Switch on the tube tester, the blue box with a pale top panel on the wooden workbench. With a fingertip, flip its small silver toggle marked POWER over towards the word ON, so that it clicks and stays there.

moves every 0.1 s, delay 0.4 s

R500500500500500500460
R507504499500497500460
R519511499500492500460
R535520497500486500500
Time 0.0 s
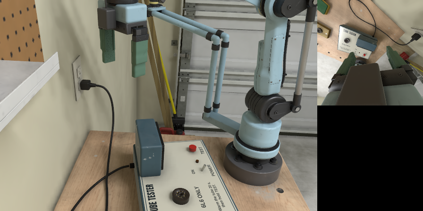C528 R484556398500600500432500573094

R548529496500480500460
R556535496500476500460
R558539496500475499460
R557541496500475499460
R555544496500474499460
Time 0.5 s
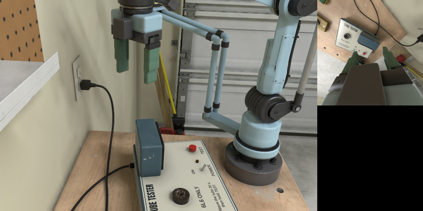C528 R491560397500600500425500566073

R552547497500474500460
R548549497500475500460
R543550497500476499470
R535548497500477499500
R526541498500481499500
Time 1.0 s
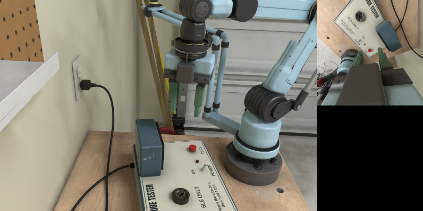C528 R521582395500600500403500525037

R517532499500486499500
R510521499500492499500
R504511499
hold
R500500500
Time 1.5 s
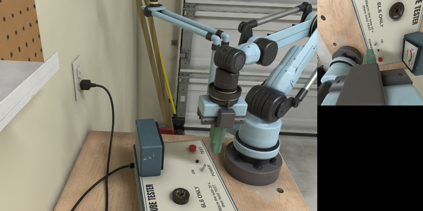C528 R538604393500600500400500490000

hold
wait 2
R498504501
R496509502
R495513501
R496515500
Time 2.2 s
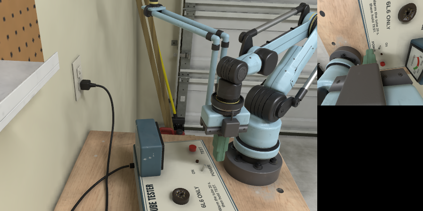C528 R540609393500600500401500483000

R494513499
R492509498
R490504498
R490502498
R491500498
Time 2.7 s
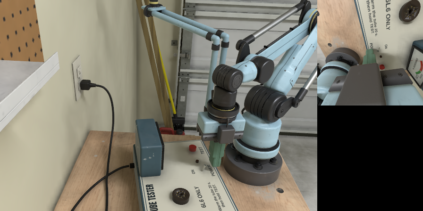C528 R539615393501600500401500483000

R491501498
hold
R498500500
hold
hold
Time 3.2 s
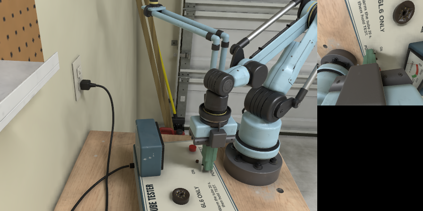C528 R534616392501600500401501483000

hold
R503492500
R506482501
R509470502
R510461502500500500540
R512453502500500500540
R513450503500500500540
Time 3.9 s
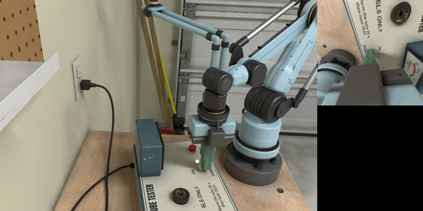C528 R534614392500600500401500483000

R513454503500500500540
R511460502500500500540
R508471501500500500540
R505482501500500500540
R502492500500500500532
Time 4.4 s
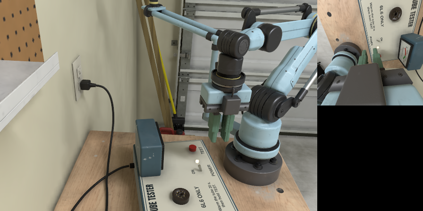C528 R539593393500600500401500483026

R501497500
hold
hold
hold
hold
